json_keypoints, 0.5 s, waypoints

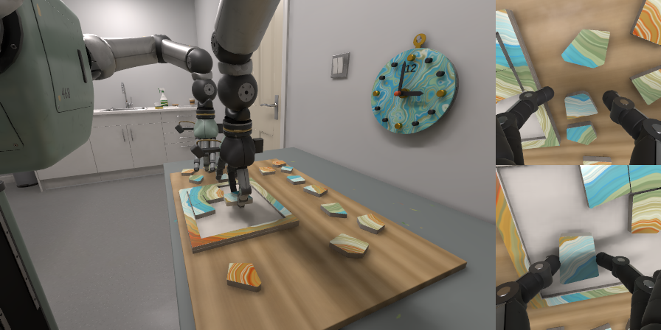R 414 -46 77, 0 13 -99, 2 99 13, 38, tips 0 -29 145, 23 92 138, 0 27 146, -23 92 138. L 398 216 79, -5 -4 -100, 28 96 -5, 54, tips 0 37 145, 23 -102 130, 0 -35 147, -23 -100 131. Base. Camera 268 -501 305, 34 89 -31, 93 -36 -2
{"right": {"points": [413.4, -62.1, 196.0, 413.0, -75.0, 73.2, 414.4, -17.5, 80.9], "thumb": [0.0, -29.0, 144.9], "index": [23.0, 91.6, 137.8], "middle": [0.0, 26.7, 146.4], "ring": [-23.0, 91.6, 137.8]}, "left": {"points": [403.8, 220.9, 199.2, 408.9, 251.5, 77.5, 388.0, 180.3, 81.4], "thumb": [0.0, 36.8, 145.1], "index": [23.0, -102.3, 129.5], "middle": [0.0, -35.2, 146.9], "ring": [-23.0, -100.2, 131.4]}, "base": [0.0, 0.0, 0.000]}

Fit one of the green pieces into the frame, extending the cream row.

{"right": {"points": [349.7, -73.1, 176.4, 348.8, -73.5, 54.4, 347.5, -30.6, 62.1], "thumb": [0.0, -26.1, 144.5], "index": [23.0, 91.5, 137.9], "middle": [0.0, 21.7, 145.2], "ring": [-23.0, 91.5, 137.9]}, "left": {"points": [427.3, 318.0, 177.2, 418.4, 353.0, 56.8, 436.9, 280.4, 57.6], "thumb": [0.0, 36.7, 145.1], "index": [23.0, -102.3, 129.7], "middle": [0.0, -35.5, 147.0], "ring": [-23.0, -103.6, 127.9]}, "base": [-0.1, 0.1, 0.000]}
